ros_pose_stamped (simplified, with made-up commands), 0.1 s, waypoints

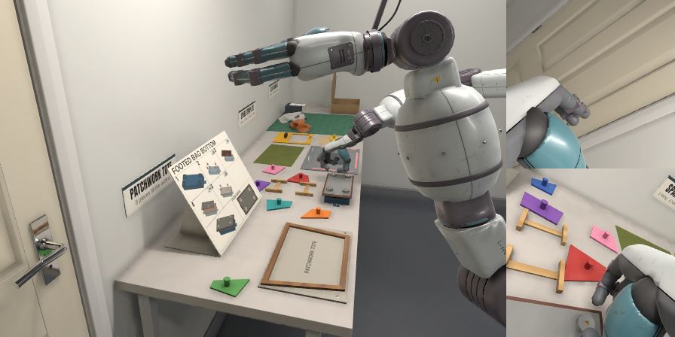R 747 -443 65, 0 -1 -100, 92 -39 0, 19, tips 24 31 133, 26 86 135, 9 54 93. L 839 366 587, 89 -45 -9, -43 -88 19, 119, tips 21 14 152, 30 -130 154, 6 -130 154. Base. Camera 672 1017 636, 26 -89 -36, -96 -28 -1
right_pose: {position: {x: 0.7469, y: -0.4425, z: 0.0647}, orientation: {x: 0.833, y: 0.554, z: -0.003, w: 0.002}}
right_gripper: {position: 0.0188}
right_thumb: {thumb_x: 0.0241, thumb_y: 0.0307, thumb_z: 0.1332}
right_index: {index_x: 0.0258, index_y: 0.0857, index_z: 0.1351}
right_middle: {middle_x: 0.0087, middle_y: 0.0542, middle_z: 0.0926}
left_pose: {position: {x: 0.8392, y: 0.3660, z: 0.5874}, orientation: {x: 0.731, y: -0.101, z: 0.638, w: 0.221}}
left_gripper: {position: 0.1190}
left_thumb: {thumb_x: 0.0214, thumb_y: 0.0135, thumb_z: 0.1519}
left_index: {index_x: 0.0299, index_y: -0.1296, index_z: 0.1536}
left_middle: {middle_x: 0.0058, middle_y: -0.1301, middle_z: 0.1545}
base: {forward: 0.0000, left: 0.0000, turn_left: 0.000}

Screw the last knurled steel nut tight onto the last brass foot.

right_pose: {position: {x: 0.7483, y: -0.4420, z: 0.0465}, orientation: {x: 0.761, y: 0.649, z: 0.002, w: -0.002}}
right_gripper: {position: 0.0199}
right_thumb: {thumb_x: 0.0234, thumb_y: 0.0301, thumb_z: 0.1330}
right_index: {index_x: 0.0261, index_y: 0.0856, index_z: 0.1350}
right_middle: {middle_x: 0.0087, middle_y: 0.0547, middle_z: 0.0926}
left_pose: {position: {x: 0.8390, y: 0.3659, z: 0.5877}, orientation: {x: 0.731, y: -0.101, z: 0.638, w: 0.221}}
left_thumb: {thumb_x: 0.0213, thumb_y: 0.0135, thumb_z: 0.1519}
left_index: {index_x: 0.0299, index_y: -0.1295, index_z: 0.1536}
left_middle: {middle_x: 0.0058, middle_y: -0.1300, middle_z: 0.1545}
base: {forward: 0.0000, left: 0.0005, turn_left: 0.000}
